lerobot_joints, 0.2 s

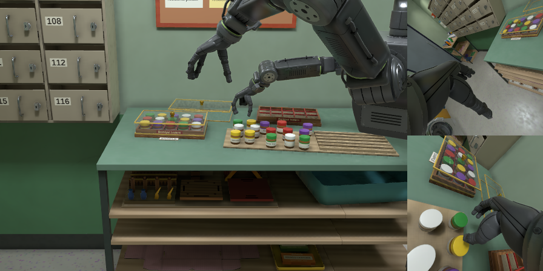R joints 67 54 -77 83 52 -54 44, 627 -324 84, 0 -1 -100, 100 -9 0, 47, tips 12 10 105, 20 68 106, 5 69 105, -8 33 55, -18 33 50. L joints -14 129 30 125 95 -55 59, 463 236 349, 0 0 -100, -100 0 0, 81, tips 13 10 103, 18 -89 104, 3 -90 105, -11 -90 102, -24 -88 86. Torso joints 740. Base. Camera -62 1192 581, 47 -82 -34, -87 -50 1
{"right_j1.pos": 66.6, "right_j2.pos": 53.7, "right_j3.pos": -76.6, "right_j4.pos": 83.3, "right_j5.pos": 51.9, "right_j6.pos": -53.5, "right_j7.pos": 43.6, "right_grip.pos": 58, "right_thumb_x.pos": 12.4, "right_thumb_y.pos": 9.6, "right_thumb_z.pos": 104.6, "right_index_x.pos": 20.4, "right_index_y.pos": 68.4, "right_index_z.pos": 105.5, "right_middle_x.pos": 5.1, "right_middle_y.pos": 69.0, "right_middle_z.pos": 105.2, "right_ring_x.pos": -8.0, "right_ring_y.pos": 33.5, "right_ring_z.pos": 55.4, "right_little_x.pos": -17.5, "right_little_y.pos": 32.8, "right_little_z.pos": 49.9, "left_j1.pos": -14.5, "left_j2.pos": 128.9, "left_j3.pos": 30.3, "left_j4.pos": 124.7, "left_j5.pos": 95.3, "left_j6.pos": -54.8, "left_j7.pos": 59.4, "left_grip.pos": 100, "left_thumb_x.pos": 12.6, "left_thumb_y.pos": 10.3, "left_thumb_z.pos": 103.3, "left_index_x.pos": 17.8, "left_index_y.pos": -89.0, "left_index_z.pos": 104.3, "left_middle_x.pos": 3.4, "left_middle_y.pos": -89.5, "left_middle_z.pos": 105.2, "left_ring_x.pos": -10.6, "left_ring_y.pos": -90.1, "left_ring_z.pos": 102.1, "left_little_x.pos": -23.7, "left_little_y.pos": -87.9, "left_little_z.pos": 85.7, "t1.pos": 739.8, "forward.pos": 0.0, "left.pos": 0.0, "turn_left.pos": 0.0}

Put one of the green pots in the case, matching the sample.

{"right_j1.pos": 67.0, "right_j2.pos": 50.2, "right_j3.pos": -77.1, "right_j4.pos": 81.4, "right_j5.pos": 49.4, "right_j6.pos": -54.7, "right_j7.pos": 47.7, "right_grip.pos": 58, "right_thumb_x.pos": 12.5, "right_thumb_y.pos": 9.3, "right_thumb_z.pos": 104.5, "right_index_x.pos": 20.4, "right_index_y.pos": 68.6, "right_index_z.pos": 105.5, "right_middle_x.pos": 5.1, "right_middle_y.pos": 68.6, "right_middle_z.pos": 105.1, "right_ring_x.pos": -8.1, "right_ring_y.pos": 33.4, "right_ring_z.pos": 55.4, "right_little_x.pos": -17.3, "right_little_y.pos": 32.7, "right_little_z.pos": 49.9, "left_j1.pos": -14.4, "left_j2.pos": 128.8, "left_j3.pos": 30.3, "left_j4.pos": 124.7, "left_j5.pos": 95.3, "left_j6.pos": -54.8, "left_j7.pos": 59.4, "left_grip.pos": 100, "left_thumb_x.pos": 12.6, "left_thumb_y.pos": 10.3, "left_thumb_z.pos": 103.3, "left_index_x.pos": 17.8, "left_index_y.pos": -89.0, "left_index_z.pos": 104.3, "left_middle_x.pos": 3.4, "left_middle_y.pos": -89.5, "left_middle_z.pos": 105.2, "left_ring_x.pos": -10.6, "left_ring_y.pos": -90.1, "left_ring_z.pos": 102.1, "left_little_x.pos": -23.7, "left_little_y.pos": -87.9, "left_little_z.pos": 85.7, "t1.pos": 739.5, "forward.pos": 0.0, "left.pos": 0.0, "turn_left.pos": 0.0}
